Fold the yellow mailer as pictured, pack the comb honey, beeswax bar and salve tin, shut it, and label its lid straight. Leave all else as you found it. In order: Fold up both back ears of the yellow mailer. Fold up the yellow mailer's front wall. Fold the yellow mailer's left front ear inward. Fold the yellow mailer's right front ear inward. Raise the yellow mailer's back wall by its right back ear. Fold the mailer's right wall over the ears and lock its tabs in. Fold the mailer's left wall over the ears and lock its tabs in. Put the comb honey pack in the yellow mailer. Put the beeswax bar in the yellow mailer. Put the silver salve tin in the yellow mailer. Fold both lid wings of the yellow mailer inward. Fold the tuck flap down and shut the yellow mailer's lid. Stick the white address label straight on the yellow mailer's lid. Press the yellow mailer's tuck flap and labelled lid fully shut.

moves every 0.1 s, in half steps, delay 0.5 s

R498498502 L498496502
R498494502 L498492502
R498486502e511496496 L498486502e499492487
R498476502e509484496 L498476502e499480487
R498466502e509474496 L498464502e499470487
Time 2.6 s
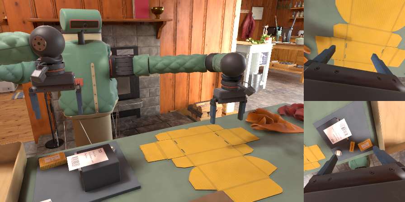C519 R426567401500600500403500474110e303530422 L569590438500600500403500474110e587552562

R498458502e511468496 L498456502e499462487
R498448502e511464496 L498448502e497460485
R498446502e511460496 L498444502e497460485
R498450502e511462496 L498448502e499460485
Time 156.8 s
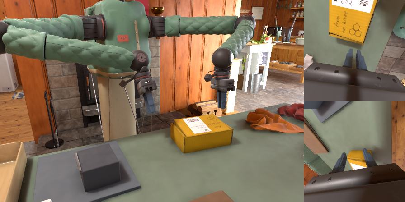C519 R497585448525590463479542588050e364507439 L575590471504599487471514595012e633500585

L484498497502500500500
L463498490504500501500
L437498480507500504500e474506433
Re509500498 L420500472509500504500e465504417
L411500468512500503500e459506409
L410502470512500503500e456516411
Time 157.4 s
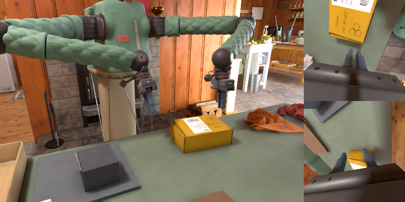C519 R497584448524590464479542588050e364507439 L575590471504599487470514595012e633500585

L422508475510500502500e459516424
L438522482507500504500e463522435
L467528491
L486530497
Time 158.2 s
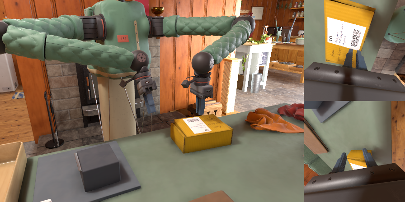C519 R497585448525590464479542588050e364507439 L547593462500600499470501595012e621502559

L500516502
L500514502
L500508502
hold
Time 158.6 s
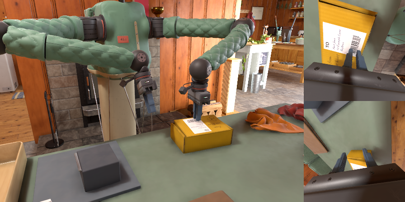C519 R497584448525590463479542588050e364507439 L545599461500600500470500595012e620506557

L502504502
hold
hold
L502486502
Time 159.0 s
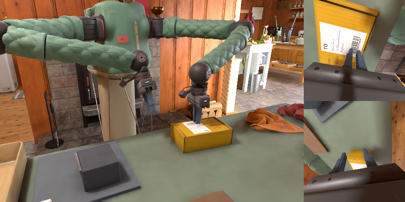C519 R497585448525590464479542588050e364507439 L545602461500600500470500595012e619508557

L502462502500500500503
L507428506
L518408510500500500515
Re507502497 L545416518e519460533
L574432526500500500514e526464549
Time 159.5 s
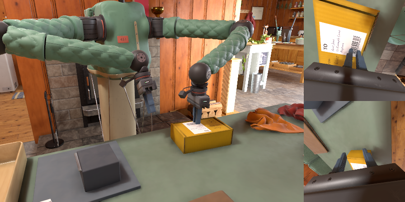C519 R497585448525590464479542588050e364507439 L545602461500600499470501595012e619508557

L593450533
L599458534500500500513
L597464534
L589466532502500500506e521490552
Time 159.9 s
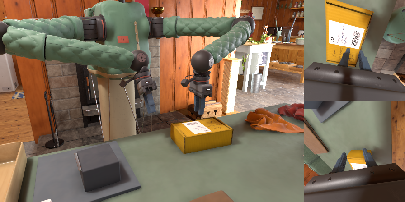C519 R497584448525590464479542588050e364507439 L548588462500600499470501595027e621503560

L570474526
L550480517
L526490510
hold
